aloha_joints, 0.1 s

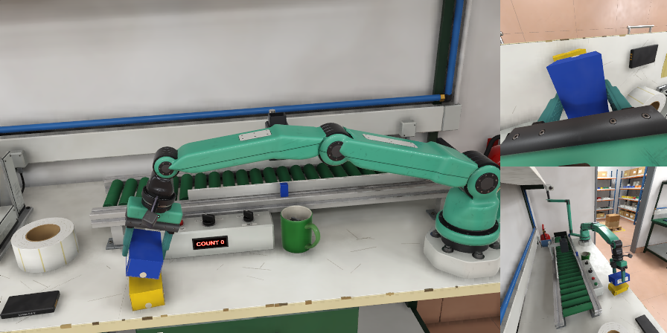R joints -46 68 29 64 83, 513 534 106, 23 24 -94, 56 76 34, 69. Camera -244 1035 697, 60 -69 -42, -77 -64 -5
[-0.806, 1.181, 0.501, 1.114, 1.452, 0.62]

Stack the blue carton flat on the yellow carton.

[-0.805, 1.188, 0.537, 1.071, 1.452, 0.60]
